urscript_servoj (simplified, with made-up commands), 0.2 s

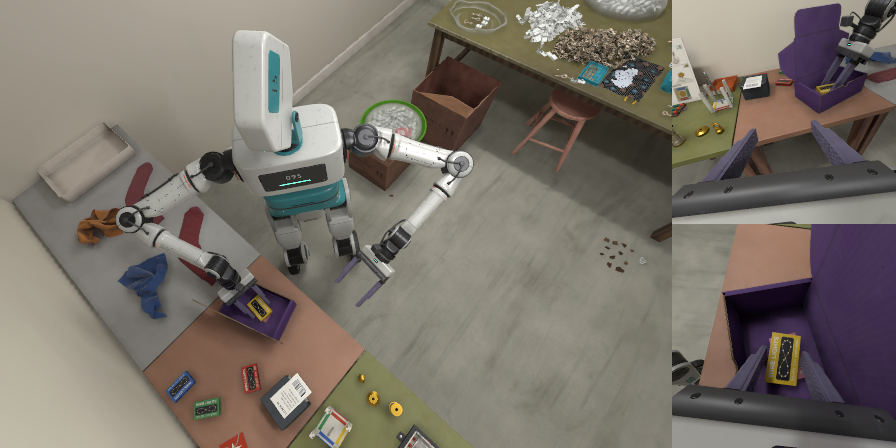R joints 65 72 -95 124 -128 45 30, 425 -240 37, 39 26 -88, 56 -83 0, 63. L joints 63 69 -95 120 -94 9 -21, 451 103 128, 44 -76 -47, -86 -50 0, 99. Torso joints 376. Base. Camera 739 90 1280, -43 1 -90, 17 98 -7
right: servoj([1.1310, 1.2646, -1.6576, 2.1662, -2.2360, 0.7921, 0.5220])
right: rq_move(130)
left: servoj([1.1054, 1.1981, -1.6532, 2.1001, -1.6472, 0.1517, -0.3748])
left: rq_move(58)
set_torso([0.376])
set_base([0.000, 0.000, 0.0000])

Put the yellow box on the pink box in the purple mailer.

right: servoj([1.1306, 1.2658, -1.6572, 2.1671, -2.2360, 0.7927, 0.5227])
right: rq_move(123)
set_base([0.000, 0.000, 0.0001])
